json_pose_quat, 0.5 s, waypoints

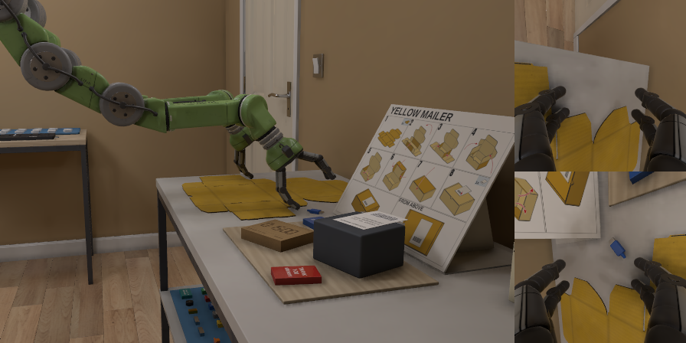R 777 -223 831, 59 -21 -78, -80 0 -60, 100, tips 18 -58 147, 18 58 147, -18 57 147, -18 -58 147. L 774 203 831, 59 21 -78, 80 0 60, 101, tips 18 58 147, 18 -58 147, -18 -56 147, -18 58 147. Base. Camera 274 -1451 1123, 28 94 -18, 96 -28 0
{"right": {"position": [0.777, -0.223, 0.831], "rotation": [0.154, -0.645, 0.688, -0.293], "gripper": 0.100, "thumb": [0.018, -0.058, 0.147], "index": [0.018, 0.058, 0.147], "middle": [-0.018, 0.057, 0.147], "ring": [-0.018, -0.058, 0.147]}, "left": {"position": [0.774, 0.203, 0.831], "rotation": [0.153, 0.641, 0.692, 0.295], "gripper": 0.101, "thumb": [0.018, 0.058, 0.147], "index": [0.018, -0.058, 0.147], "middle": [-0.018, -0.056, 0.147], "ring": [-0.018, 0.058, 0.147]}, "base": [0.000, 0.000, 0.000]}

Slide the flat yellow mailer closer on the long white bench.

{"right": {"position": [0.735, -0.221, 0.826], "middle": [-0.018, 0.061, 0.146]}, "left": {"position": [0.733, 0.206, 0.825], "gripper": 0.100, "index": [0.018, -0.058, 0.146], "middle": [-0.018, -0.062, 0.146], "ring": [-0.018, 0.058, 0.146]}}
